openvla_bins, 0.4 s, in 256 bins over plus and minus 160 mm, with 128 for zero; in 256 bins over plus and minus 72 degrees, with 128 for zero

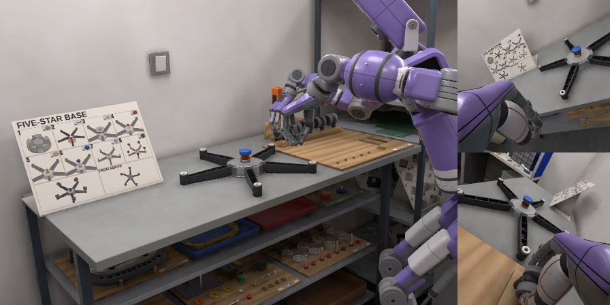R 219 -98 2015, 8 97 25, -79 21 -58, 45, tips 15 16 124, 24 76 126, 6 76 125, -10 40 65. L 187 -34 1327, 4 96 29, 87 11 -48, 0, tips 14 -41 123, 22 -50 125, 4 -50 125, -13 -51 122. Base. Camera 582, -4 -96 -29

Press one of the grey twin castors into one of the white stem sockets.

128 120 126 128 128 128 76 130 138 122 127 121 125 128 121 125 128 128 126 128 128 128 128 128 128 0 128 128 128 128 128 128 128 128 128 128 128 128 128 128 128
